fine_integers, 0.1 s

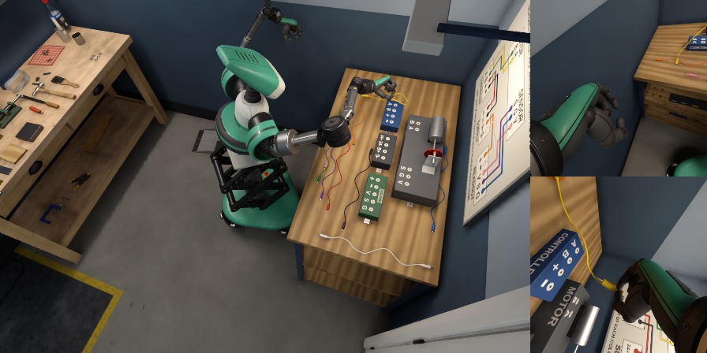R 705 -160 192, 61 -64 -46, 74 67 3, 0, tips 17 37 107, 19 52 109, 7 45 63, -10 43 56, -22 41 51. L 423 392 218, 0 -34 -94, -100 -8 3, 9, tips 17 -30 106, 18 -64 108, 6 -43 74, -10 -40 66, -22 -39 60. Base. Camera -97 -999 1347, 7 50 -86, 94 -33 -11
70503,-15962,19218,8618,19014,-4759,0,1684,3735,10682,1887,5243,10869,659,4515,6271,-972,4291,5612,-2188,4147,5095,42266,39236,21787,21131,-19375,3432,894,1723,-2985,10610,1791,-6429,10764,626,-4328,7435,-984,-4012,6610,-2167,-3896,5965,0,0,0

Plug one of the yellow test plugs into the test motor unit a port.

72253,-21280,17879,9194,18044,-5457,0,1804,4352,10370,1997,4627,10459,656,4520,6268,-980,4305,5594,-2128,4174,5162,42294,39214,21779,21131,-19378,3420,921,1726,-3019,10630,1786,-6443,10770,619,-4338,7488,-986,-4013,6570,-2091,-3897,5972,-7,-6,-4
